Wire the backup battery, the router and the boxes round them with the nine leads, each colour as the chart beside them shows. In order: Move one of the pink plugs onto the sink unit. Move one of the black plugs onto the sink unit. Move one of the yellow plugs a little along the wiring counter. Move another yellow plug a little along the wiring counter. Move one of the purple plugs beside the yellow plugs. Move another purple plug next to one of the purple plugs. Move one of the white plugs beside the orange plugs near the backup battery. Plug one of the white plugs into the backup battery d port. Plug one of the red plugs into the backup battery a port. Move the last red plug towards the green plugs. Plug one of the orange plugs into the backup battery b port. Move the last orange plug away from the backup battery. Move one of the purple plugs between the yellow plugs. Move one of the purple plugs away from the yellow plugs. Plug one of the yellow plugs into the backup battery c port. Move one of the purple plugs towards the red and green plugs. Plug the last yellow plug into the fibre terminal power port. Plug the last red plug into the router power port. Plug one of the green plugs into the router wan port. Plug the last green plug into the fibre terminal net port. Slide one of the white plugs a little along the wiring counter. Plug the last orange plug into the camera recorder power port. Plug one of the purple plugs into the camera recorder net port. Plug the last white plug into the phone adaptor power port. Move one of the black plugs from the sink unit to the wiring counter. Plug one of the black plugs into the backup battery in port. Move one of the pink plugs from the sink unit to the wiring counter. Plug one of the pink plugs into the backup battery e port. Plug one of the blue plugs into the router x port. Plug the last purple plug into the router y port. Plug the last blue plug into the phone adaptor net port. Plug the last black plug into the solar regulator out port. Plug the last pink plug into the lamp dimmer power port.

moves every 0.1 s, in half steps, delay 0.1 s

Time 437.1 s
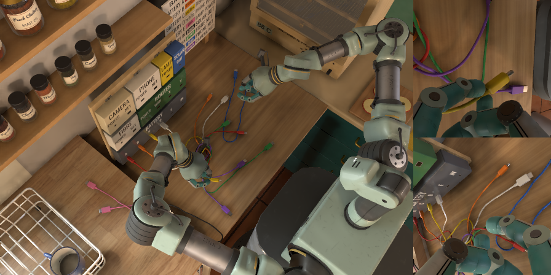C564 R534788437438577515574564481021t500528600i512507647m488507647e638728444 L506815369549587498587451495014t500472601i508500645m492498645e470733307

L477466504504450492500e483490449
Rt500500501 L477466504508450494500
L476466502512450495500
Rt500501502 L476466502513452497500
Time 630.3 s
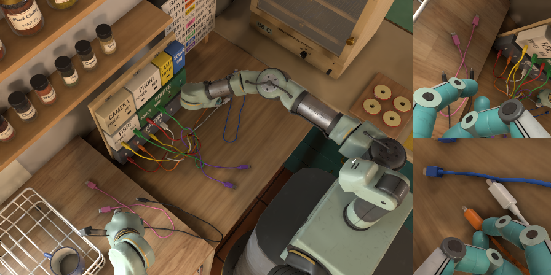C564 R516828459537577553456564437015t500528601i509504645m492503646e557750419 L449760320472576558467435569020t500472601i512493646m489493646e481732219

R503422479503488503500
R501410470504482505500 Lt500500498
R499402459504478507500
R497398453505474509500 Lt500501498
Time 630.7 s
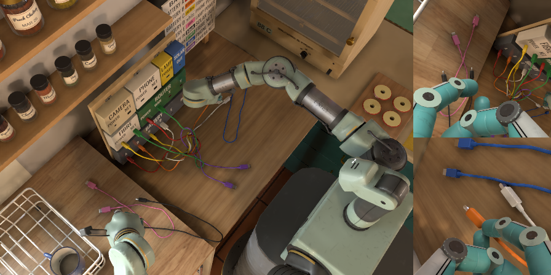C564 R515815455530576557460565435013t500528601i507504645m493503645e561738422 L449760320472576558467435569021t500472600i512493646m489493646e481732219

R493398448503472510500
R492398447503470510500
R489402444502468512500 Lt500500501
R486402443502466512500
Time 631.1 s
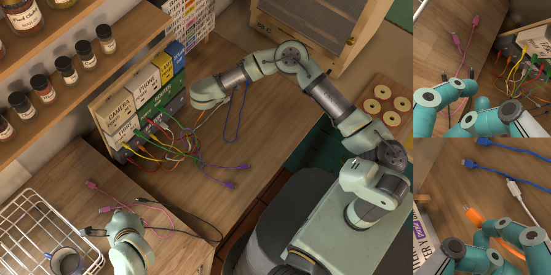C564 R513799447516576562467564430013t500528601i507504645m493503645e566723423 L449760320472576558467435569020t500472600i512493646m489493646e481732219

R484406440500464513500 Lt500499502
R480408439499464514500 Lt500499502
R476412434496462514500
R475418432496462514500 Lt500501498
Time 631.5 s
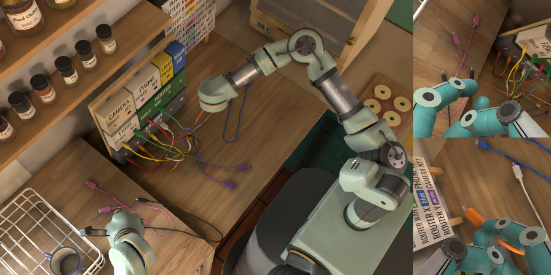C564 R509785437497577564477562425013t500528601i508504645m493503645e572712423 L449760320472576558467435569021t500471602i512493646m489493646e481732219

R471422428496462514500
R468430428496460514500
R464436426494458515500
R464444429494456515500
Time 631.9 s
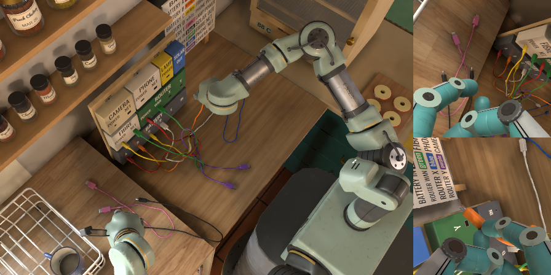C564 R503773426478578559490559420013t500528601i508504645m493503645e576706422 L449760320472576558467435569020t500473600i512493646m489493646e481732220

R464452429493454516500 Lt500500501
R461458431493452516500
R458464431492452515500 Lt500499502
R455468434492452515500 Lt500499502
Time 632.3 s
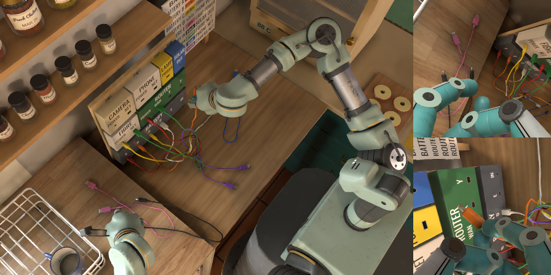C564 R496767414457577548506555417013t500528601i507504645m493503645e578705424 L449760320472576558467435569020t500472601i512493646m489493646e481732220

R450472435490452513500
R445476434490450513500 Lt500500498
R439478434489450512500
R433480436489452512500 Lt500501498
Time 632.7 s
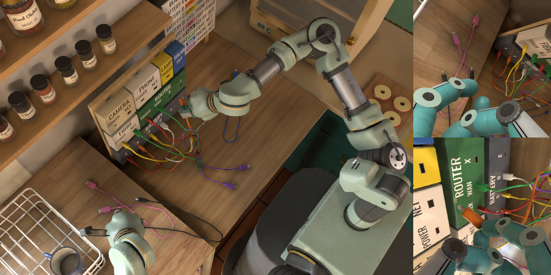C564 R486763403442575530525552418013t500528601i508504645m493503645e578709426 L449760320472576558467435569021t500472600i512493646m489493646e481732220

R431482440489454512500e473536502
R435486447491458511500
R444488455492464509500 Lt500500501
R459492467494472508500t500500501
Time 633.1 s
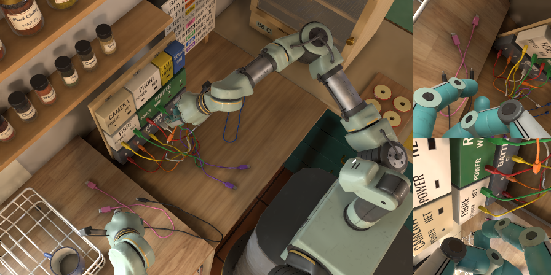C564 R475761393433573511542549424012t500528601i506504644m495503645e574714425 L449760320472576558467435569020t500472600i512493646m489493646e481732219

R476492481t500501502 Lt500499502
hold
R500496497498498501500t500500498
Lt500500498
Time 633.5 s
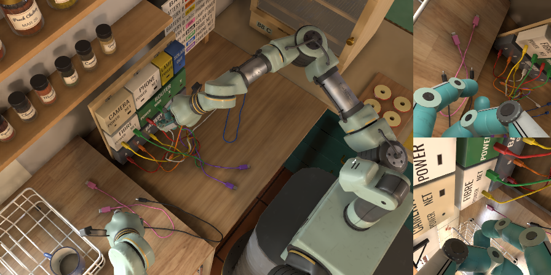C564 R471760390431572505546549426012t500528601i506504644m495503645e572716425 L449760320472576558467435569021t500472602i512493646m489493646e481732219

hold
Lt500501498
Ri509504502m492505501
Rt500500501m492505502
Ri508504502m491506502 Lt500500501
Rt500500502
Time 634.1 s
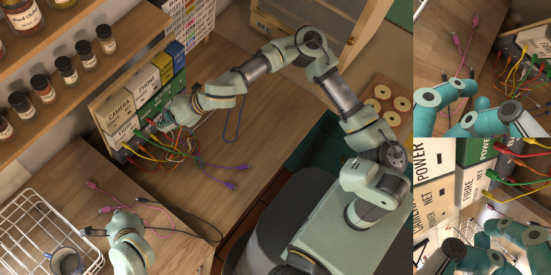C564 R471760390431572505546549426021t500528600i513507646m489506646e572716425 L449760320472576558467435569020t500472600i512493646m489493646e481732219

Rt500500502 Lt500499502
Lt500499502
Rt500500498
Lt500501498
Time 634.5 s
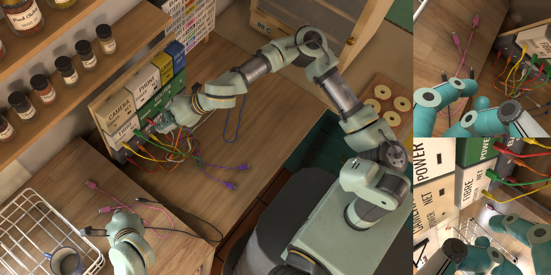C564 R471760390431572505546549426026t500528602i515508646m485509647e572716425 L449760320472576558467435569021t500471602i512493646m489493646e481732219

hold
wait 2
R507498502502496499500t500500501
R511500507505490496500 Lt500500501
R517504511509482492500t500500502
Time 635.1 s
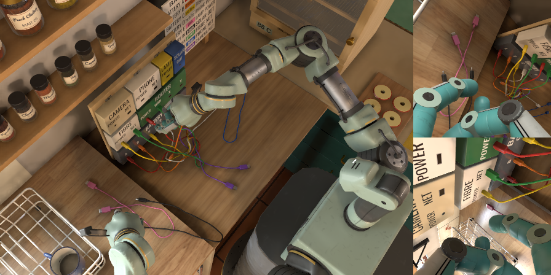C564 R472760390431572504547549426026t500528600i515508646m485509647e572716426 L449760320472576558467435569020t500473600i512493646m489493646e481732219

R523506518512474490500t500500502 Lt500499502
R528510521515466487500 Lt500499502
R531510524517462486500
R533514524520458486500 Lt500500498
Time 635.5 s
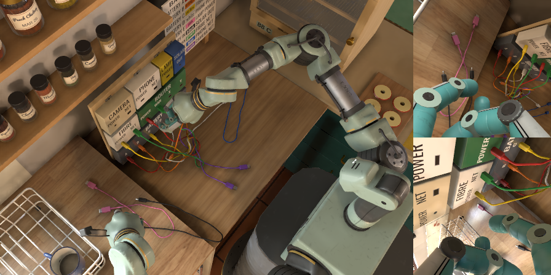C564 R475762393435576500559551437026t500528602i515508647m485509647e575716428 L449760320472576558467435569021t500472602i512493646m489493646e481732219

R533514524521458488500
R533516524524458488500 Lt500501498
R532516523524458488500
R531516521524458491500
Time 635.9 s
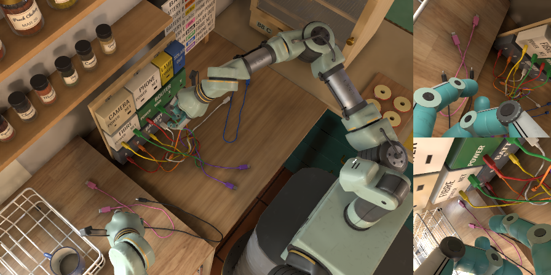C564 R480765397441581495575552459026t500528602i515508647m485509647e579716430 L449760320472576558467435569020t500472600i512493646m489493646e481732219

R531516521524458491500 Lt500500501
R528518521525458492500
R528520521525456492500 Lt500499502
R525522521525456495500 Lt500499502
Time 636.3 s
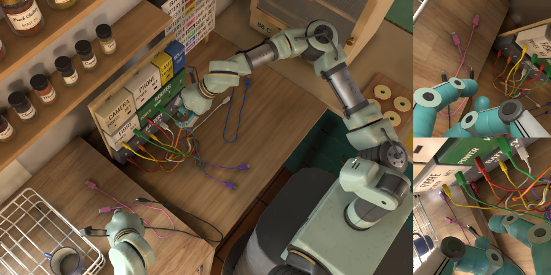C564 R484768400447585493584552485026t500528602i515508647m485509647e581717431 L449760320472576558467435569020t500472601i512493646m489493646e481732219

R525524521524456498500
R524528522524456501500 Lt500500498
R522530523523456502500 Lt500501497
R521532525521456503500 Lt500501498
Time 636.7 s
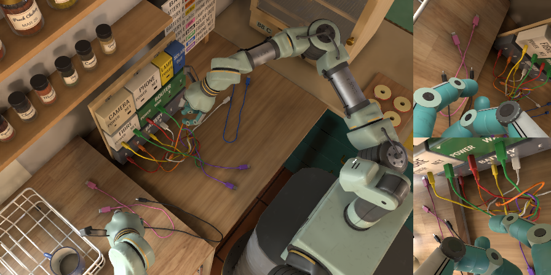C564 R487772403450586492585551513026t500528602i515508647m485509647e584718433 L449760320472576558467435569021t500471601i512493646m489493646e481732219

R519534523519454505500
R516538523518454506500
R515540524519454507500 Lt500500501
R512542524518454509500
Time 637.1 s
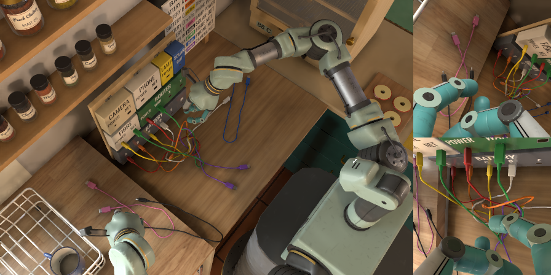C564 R490778407450586488577550539026t500528602i515508647m485509647e587723436 L449760320472576558467435569020t500472600i512493646m489493646e481732219

R511544525516456510500 Lt500499502
R509544524516456510500
R506546523516454513500
R506546523516454513500 Lt500501498
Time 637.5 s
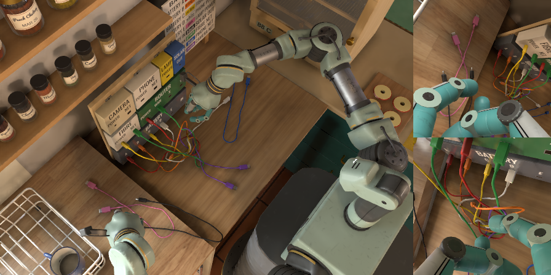C564 R491785411450585484562549561026t500528602i515508647m485509647e589729439 L449760320472576558467435569021t500472602i512493646m489493646e481732219

R505548525514454514500
R505546525513458512500
R505542522512460514500
R504532517509468511500
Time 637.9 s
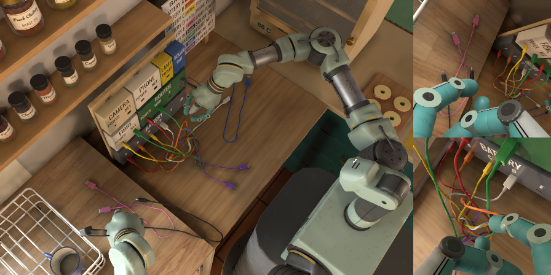C564 R491793414448583478541547578026t500528602i515508647m485509647e591737441 L449760320472576558467435569020t500473600i512493646m489493646e481732219

R503522510505476509500
R504512507504486505500 Lt500499501
Lt500499502
Lt500499502
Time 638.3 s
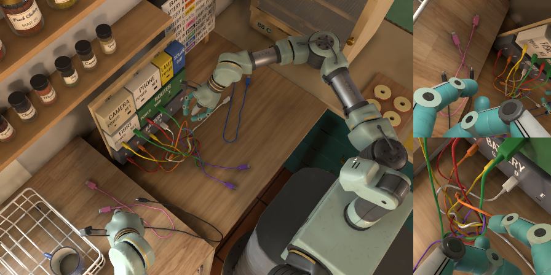C564 R491797416448581474529546584026t500528602i515508647m485509647e592740442 L449760320472576558467435569020t500472600i512493646m489493646e481732219

hold
Lt500501498
hold
R503500500498498501500
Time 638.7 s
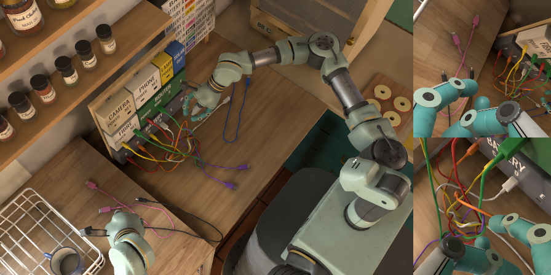C564 R491797416448581474528545585026t500528602i515508647m485509647e592740442 L449760320472576558467435569021t500472601i512493646m489493646e481732219

R500506503497496503500
R497516505494490505500
R493524511492484506500 Lt500500501
R492532512490478506500 Lt500499501
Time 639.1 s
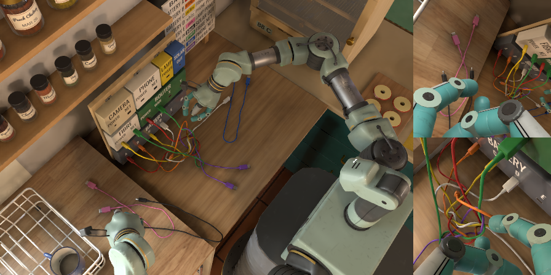C564 R491799417448580471525547585026t500528602i515508647m485509647e592744442 L449760320472576558467435569020t500473600i512493646m489493646e481732219

R492536515488476507500 Lt500499502
R489534512490478506500 Lt500499502
R491530508491484505500
R491524502495490504500 Lt500501498
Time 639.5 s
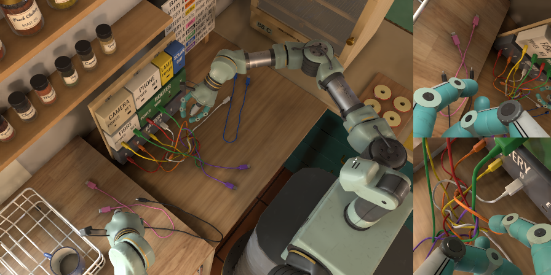C564 R489805419450576460513553584026t500528602i515508647m485509647e589751441 L449760320472576558467435569021t500472602i512493646m489493646e481732219

R493520498
R492518494
R492516494
R494514492
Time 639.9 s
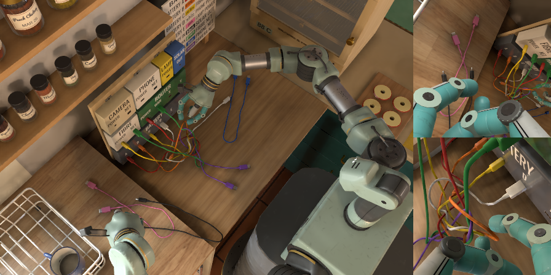C564 R487809418450575457509554583026t500528602i515508647m485509647e587754439 L449760320472576558467435569020t500473600i512493646m489493646e481732219

R496512495 Lt500500501
Lt500499501
R502502499 Lt500499502
Lt500499502
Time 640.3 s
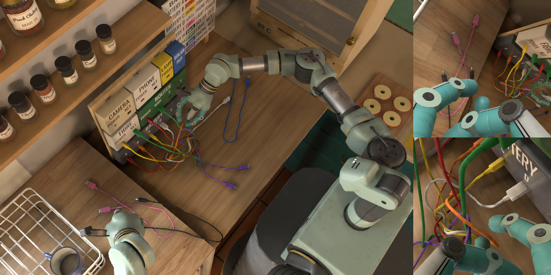C564 R486811418450575457510554583026t500528602i515508647m485509647e586755439 L449760320472576558467435569020t500472601i512493646m489493646e481732219

R502498499
Lt500501498
hold
Ri491495499m508495500
